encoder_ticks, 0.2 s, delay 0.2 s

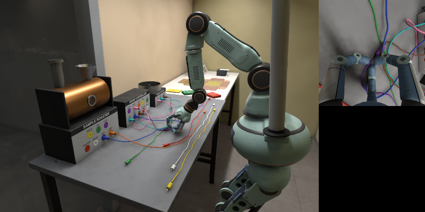R joints -1 40 143 -11 -44 57, 396 39 9, 55 14 -82, 61 -74 28, 12, tips 0 -15 132, 12 7 132, -12 7 131. Torso joints 287. Base. Camera 4 1033 534, 40 -85 -34, -91 -42 -1
2040,2500,3673,1921,1544,2695,12,0,-15,132,12,7,132,-12,7,131,287,0,0,2048

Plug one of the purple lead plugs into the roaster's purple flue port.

2033,2511,3648,1926,1547,2698,13,0,-14,132,13,8,133,-13,7,133,287,0,0,2048
